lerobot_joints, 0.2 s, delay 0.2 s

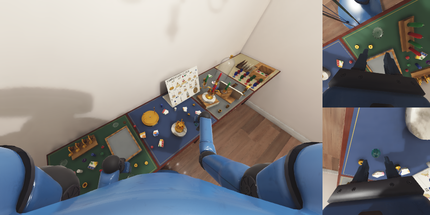R joints 14 13 71 -1 -67 2, 561 -339 840, 29 -8 -95, 27 96 0, 46. L joints 0 -43 142 0 -99 0, 177 217 965, 0 0 -100, 0 100 0, 47. Torso joints 802. Base. Head -1 54. Camera 102 -1 1718, 58 -1 -81, -1 -100 0
{"right_j1.pos": 14.1, "right_j2.pos": 13.2, "right_j3.pos": 71.3, "right_j4.pos": -0.6, "right_j5.pos": -67.2, "right_j6.pos": 1.7, "right_grip.pos": 49, "left_j1.pos": 0.3, "left_j2.pos": -43.4, "left_j3.pos": 142.1, "left_j4.pos": -0.1, "left_j5.pos": -98.7, "left_j6.pos": -0.2, "left_grip.pos": 50, "t1.pos": 801.6, "forward.pos": 0.0, "left.pos": 0.0, "turn_left.pos": 0.0, "pan.pos": -0.6, "tilt.pos": 54.4}

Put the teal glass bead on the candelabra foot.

{"right_j1.pos": 14.0, "right_j2.pos": 15.1, "right_j3.pos": 62.6, "right_j4.pos": -0.7, "right_j5.pos": -60.4, "right_j6.pos": 1.9, "right_grip.pos": 49, "left_j1.pos": 0.3, "left_j2.pos": -43.4, "left_j3.pos": 142.1, "left_j4.pos": -0.1, "left_j5.pos": -98.6, "left_j6.pos": -0.3, "left_grip.pos": 50, "t1.pos": 801.6, "forward.pos": 0.1, "left.pos": 0.0, "turn_left.pos": 0.0, "pan.pos": -0.5, "tilt.pos": 54.4}
